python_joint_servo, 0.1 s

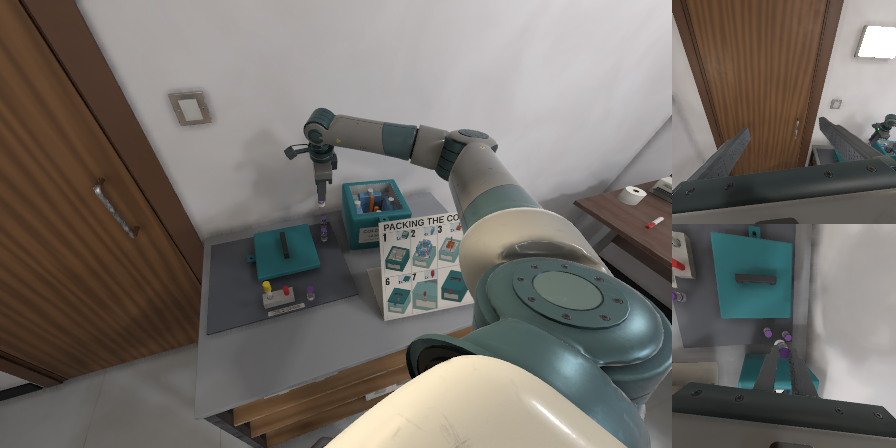R joints 72 57 -73 90 -111 86 -27, 679 -457 1038, 20 -11 -97, 83 -50 23, 20. L joints 40 76 36 121 -80 89 29, 436 473 1554, 89 -36 -27, -32 -93 20, 128. Torso joints 841. Base. Head -40 44. Camera 118 -52 1570, 55 -46 -70, -64 -77 0
right.servo_j([1.262, 0.989, -1.278, 1.576, -1.940, 1.493, -0.465])
right.gripper.move(0.020)
left.servo_j([0.691, 1.323, 0.633, 2.104, -1.389, 1.561, 0.498])
left.gripper.move(0.128)
torso.move(0.841)
base.move(0.000, 0.000, 0.000)
head.move(-0.694, 0.768)

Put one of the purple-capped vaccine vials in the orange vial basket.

right.servo_j([1.267, 1.107, -1.252, 1.567, -1.892, 1.482, -0.588])
right.gripper.move(0.016)
left.servo_j([0.690, 1.324, 0.632, 2.104, -1.390, 1.560, 0.498])
